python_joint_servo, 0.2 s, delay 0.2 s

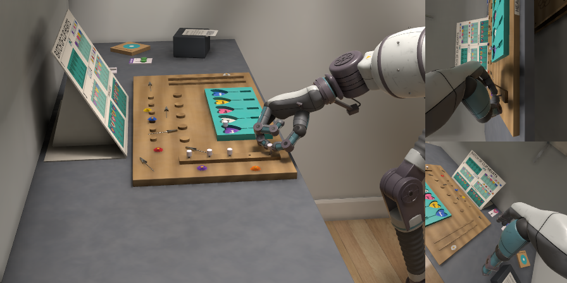R joints 26 143 -35 123 -22 7 153, 537 -546 283, 0 0 -100, 100 0 0, 119, tips 21 -14 152, 30 130 154, 6 130 155. L joints 107 50 -110 117 2 -48 34, 745 134 45, 68 31 -67, -46 88 -6, 0, tips 25 -43 134, 27 -68 136, 9 -55 85. Torso joints 442. Camera 1542 1374 696, -43 -81 -40, -88 47 0
right.servo_j([0.456, 2.492, -0.608, 2.146, -0.382, 0.114, 2.663])
right.gripper.move(0.119)
right.move_thumb(0.021, -0.014, 0.152)
right.move_index(0.030, 0.130, 0.154)
right.move_middle(0.006, 0.130, 0.155)
left.servo_j([1.868, 0.867, -1.926, 2.047, 0.039, -0.843, 0.594])
left.gripper.move(0.000)
left.move_thumb(0.025, -0.043, 0.134)
left.move_index(0.027, -0.068, 0.136)
left.move_middle(0.009, -0.055, 0.085)
torso.move(0.442)

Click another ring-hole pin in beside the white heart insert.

right.servo_j([0.455, 2.492, -0.607, 2.145, -0.382, 0.114, 2.664])
left.servo_j([1.861, 0.862, -1.923, 2.038, 0.035, -0.839, 0.597])
left.move_thumb(0.025, -0.045, 0.133)
left.move_index(0.027, -0.065, 0.135)
left.move_middle(0.009, -0.055, 0.084)
